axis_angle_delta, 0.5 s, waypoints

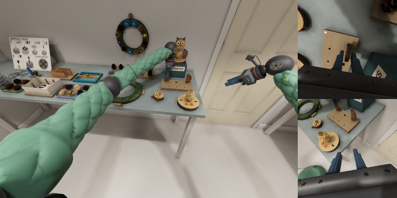R 787 -369 187, 39 55 -74, 82 -57 0, 34. L 994 -15 86, -1 0 -100, 100 2 -1, 22. Base. Camera 147 7 586, 73 11 -67, 15 -99 -1

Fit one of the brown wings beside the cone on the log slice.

right position: 0.0 0.0 0.0
left position: 0.0 0.0 0.4; gripper: 0.0
base: 0.0 0.0 0.0
